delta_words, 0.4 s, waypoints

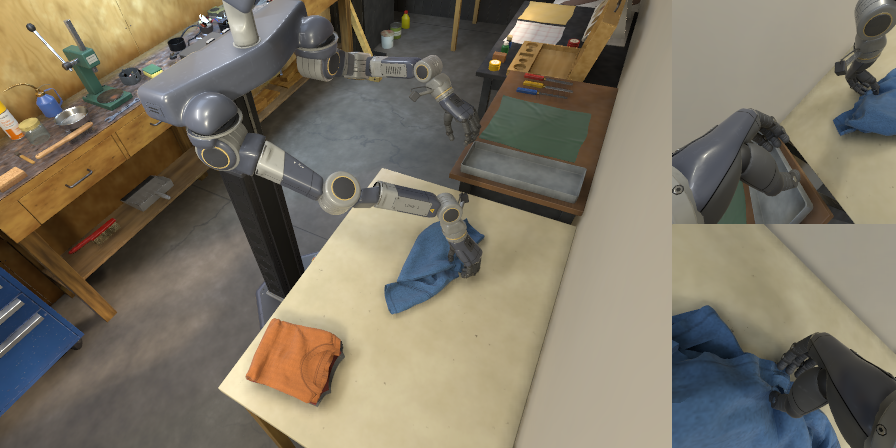R 273 1037 726, -22 97 13, 83 25 -50, 32, tips 15 22 124, 21 69 126, 4 70 125, -12 71 122, -28 73 109. L 309 817 1043, 14 98 -15, -65 21 73, 42, tips 15 -18 124, 21 -75 125, 4 -76 125, -13 -76 122, -27 -78 109. Base. Camera 1859, -8 75 66, 99 10 0

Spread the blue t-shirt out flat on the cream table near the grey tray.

R right 3 down 3 near 3 tipnear 1 tipright 1 close 14t500506500i500490500m500492500r500492500l500492500 L right 0t500501500i500500500m501500500r500500500l500500500 B500500500
